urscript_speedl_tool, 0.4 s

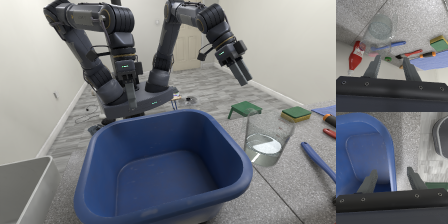R -125 218 452, 4 98 -20, -22 20 95, 65. L 237 193 507, 46 78 -41, 61 6 79, 48. Camera 423, -4 51 86, 100 7 0

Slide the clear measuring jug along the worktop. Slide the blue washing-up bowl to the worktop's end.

speedl(in_tool([0.000, -0.001, 0.001, 0.01, -0.01, -0.01]), a=5) # right
rq_move(105) # right
speedl(in_tool([-0.027, -0.005, 0.159, -0.02, -0.11, -0.06]), a=5) # left
rq_move(143) # left
